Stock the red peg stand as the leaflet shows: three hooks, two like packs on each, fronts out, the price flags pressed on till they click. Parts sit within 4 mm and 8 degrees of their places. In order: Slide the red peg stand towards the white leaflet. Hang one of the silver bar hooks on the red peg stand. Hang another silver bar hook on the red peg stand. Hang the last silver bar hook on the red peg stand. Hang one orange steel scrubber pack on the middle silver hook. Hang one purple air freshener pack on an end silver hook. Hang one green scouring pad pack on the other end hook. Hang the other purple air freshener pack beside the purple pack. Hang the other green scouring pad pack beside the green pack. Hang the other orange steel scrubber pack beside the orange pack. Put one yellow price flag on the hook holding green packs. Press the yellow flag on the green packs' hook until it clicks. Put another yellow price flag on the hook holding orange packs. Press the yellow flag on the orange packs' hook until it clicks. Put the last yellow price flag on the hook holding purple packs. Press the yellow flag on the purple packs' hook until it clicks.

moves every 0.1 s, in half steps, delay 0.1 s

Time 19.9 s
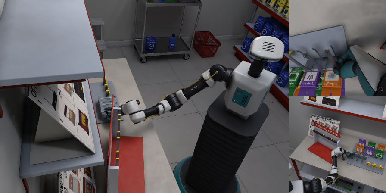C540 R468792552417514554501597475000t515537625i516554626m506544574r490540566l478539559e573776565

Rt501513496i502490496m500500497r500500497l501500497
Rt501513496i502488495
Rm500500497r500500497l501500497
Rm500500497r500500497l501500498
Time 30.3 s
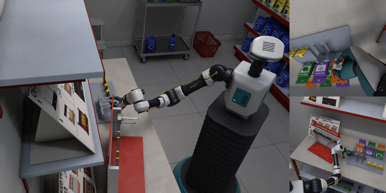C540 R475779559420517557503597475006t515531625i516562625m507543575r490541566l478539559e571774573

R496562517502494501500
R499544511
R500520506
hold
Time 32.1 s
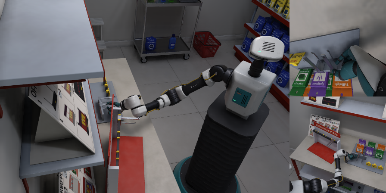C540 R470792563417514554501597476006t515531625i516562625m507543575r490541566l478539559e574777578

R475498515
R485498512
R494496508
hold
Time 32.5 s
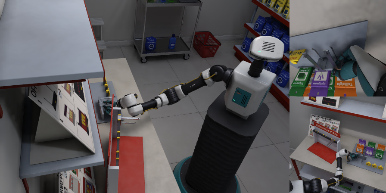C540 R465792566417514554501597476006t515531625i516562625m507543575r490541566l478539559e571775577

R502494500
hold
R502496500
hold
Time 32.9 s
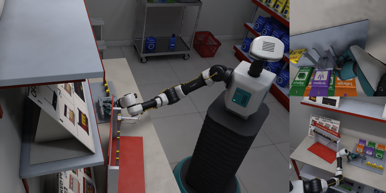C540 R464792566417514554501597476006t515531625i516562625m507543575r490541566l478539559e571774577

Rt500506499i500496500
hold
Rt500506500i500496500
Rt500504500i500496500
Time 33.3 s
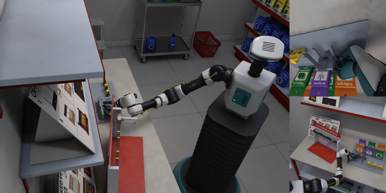C540 R464792566417514554501597476000t515536624i516559625m507543575r490541566l478539559e571774577

Rt500502500i500496500
Rt500498500i500495500
Rt500498500i501495500
Rt500502500i500497500
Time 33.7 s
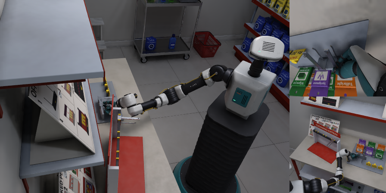C540 R464792566417514554501597476000t515536625i516555626m507543575r490541566l478539559e571774577

Rt501508498i501495498m500500499l501500499
Rt501513496i501491496m500500497r500500497l501500497
Rt501514495i502489494
Rm500500497r500500497l501500497
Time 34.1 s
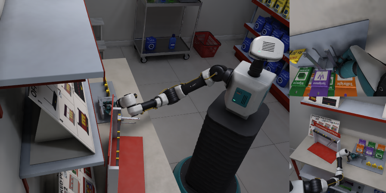C540 R464792566417514554501597476000t515539624i516553625m507543573r490541564l479539558e571774577

Ri502488495m500500497r500500497l501500498
Rm500500497l501501498
R504490499t502512496m500500497r500500497l500500498
R504480499
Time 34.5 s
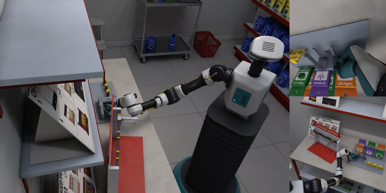C540 R464792566417514554501597476000t515539624i516553625m507543569r490540561l479540555e571774577

R504468501m500500497r500501497l500500498
R504460501
R506460500m500500497r500501498l500501498
R509464502
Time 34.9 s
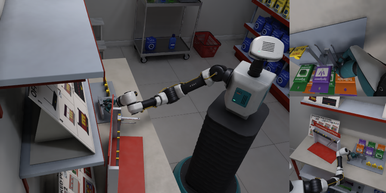C540 R464787566417514554501597476000t515540624i516554625m507543566r490541558l479540552e570773578

R507472502
Rm500501498r499501499l500501499
hold
hold
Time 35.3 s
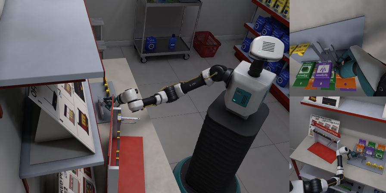C540 R465783566417514554501597476000t515540624i516554625m507544564r490542556l478541551e569772579

R509470485500506500500
R517442471502510501500
R526412454502512501500
R535402450504512501500
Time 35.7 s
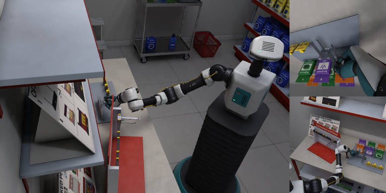C540 R467777563419513558499597477000t515540624i516554625m507544563r490542556l478541551e568771574

R541392448503512503500
R547394451503512505500
R552392454504510507500
R557396455504508507500
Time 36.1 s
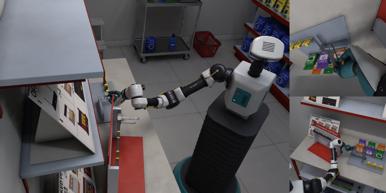C540 R474759554423511563496598479000t515540624i516554625m507544563r490542556l478541551e567768560

R561398456504506509500
R561404458504506509500
R559416462504504509500
R551428466504502509500
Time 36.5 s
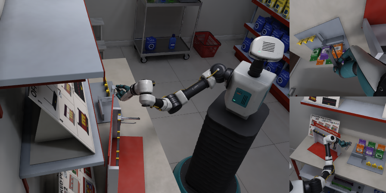C540 R486738545426504567489598482000t515540624i516554625m507544563r490542556l478541551e568764547

R539448476504502507500
R527462485502502508500
R515480492501500504500
hold
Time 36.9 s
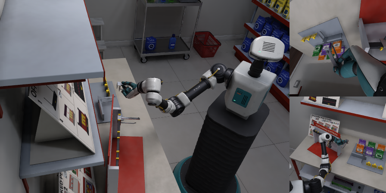C540 R493728540426500567484597484000t515540624i516554625m507544563r490542556l478541551e570761538

hold
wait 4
R504498501
hold
R504496501
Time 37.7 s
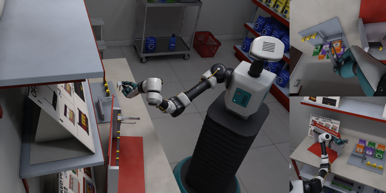C540 R493728540426499567485597484000t515540624i516554625m507544563r490542556l478541551e570761538

hold
hold
B502503500
B509512500
B518525500
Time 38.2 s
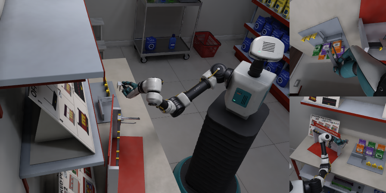C540 R493728540426500567485597484000t515540624i516554625m507544563r490542556l478541551e571761538

B527537501
B532544501
B533546501
B531543500
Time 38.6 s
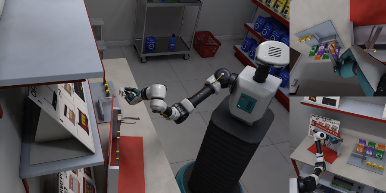C540 R499728523426499567484597484000t515540624i516554625m507544563r490542556l478541551e576761520

B526536500
B517524500
B508511500
hold
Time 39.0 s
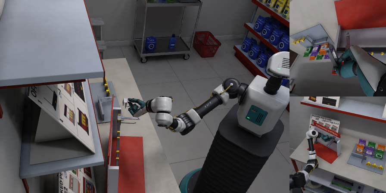C540 R503728504426499567485598484000t515540624i516554625m507544563r490542556l478541551e580761504

hold
hold
hold
hold
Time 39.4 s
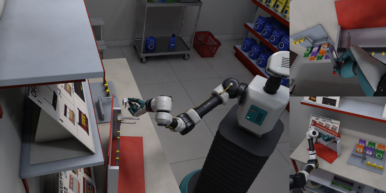C540 R503729506426500567485597483000t515540624i516554625m507544563r490542556l478541551e580761504

hold
hold
hold
hold
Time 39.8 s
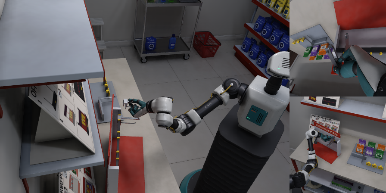C540 R503728505426499567485597484000t515540624i516554625m507544563r490542556l478541551e581761503

hold
R503492470499502496500
R501492438496504491500
R501498405495506487500
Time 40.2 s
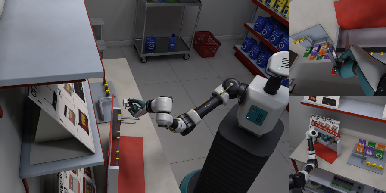C540 R503728504426500567485598484000t515540624i516554625m507544563r490542556l478541551e581760502

R503508390497506486500
R504522387497506488500
R504534394498506490500
R502540411498504492500
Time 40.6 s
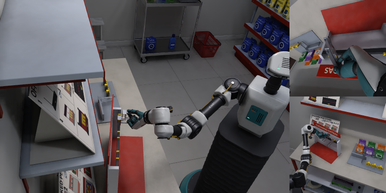C540 R503731483430509571493598481000t515540624i516554625m507544563r490542556l478541551e585748486

R500536428498504492500
R499528447
R499518465497500497500
R502508483
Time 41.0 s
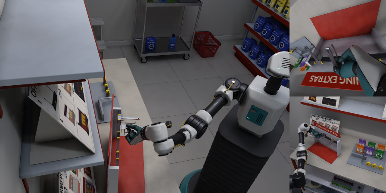C540 R503738469433512573497598481000t515540624i516554625m507544563r490542556l478541551e588738479

hold
R504496501
hold
hold
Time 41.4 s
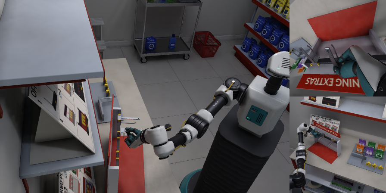C540 R503740466432514572498598480000t515540624i516554625m507544563r490542556l478541551e589737478

R494496500501500498500
R488498501503500495500
R484498502504500493500
R488500501502500493500
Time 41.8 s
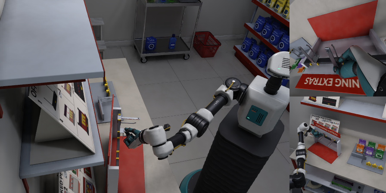C540 R501740465433514573500598481000t515540624i516554625m507544563r490542556l478541551e588733478

R490500501
R494506501
R496512501
R500518502502500500500
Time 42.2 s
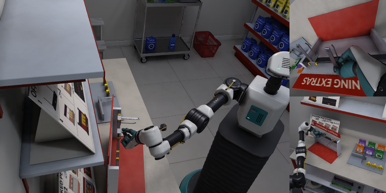C540 R498742465433515573503598482000t515540624i516554625m507544563r490542556l478541551e586727478

R504520501501500498500
R507520502
R507518502
R507516502
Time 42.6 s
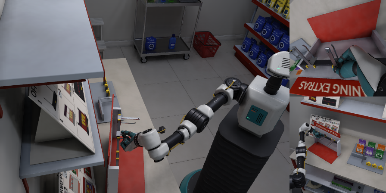C540 R498746465434516573504598483000t515540624i516554625m507544563r490542556l478541551e586727478

R504508501502500500500
hold
hold
hold
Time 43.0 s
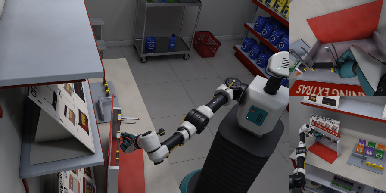C540 R498749465434515573505599484000t515540624i516554625m507544563r490542556l478541551e586728478

hold
R505494503
hold
R507494504
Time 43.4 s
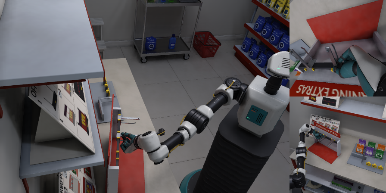C540 R498749465434515573505599484000t515540624i516554625m507544563r490542556l478541551e587728478

hold
hold
R505496503
hold
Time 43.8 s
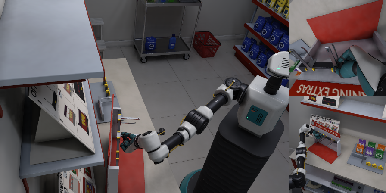C540 R498749465434515573505599484000t515540624i516554625m507544563r490542556l478541551e587729478

Rt500506498i501494498
Rt499500500i500499500
Rt500498500i500502500
Rt500496500i499504500
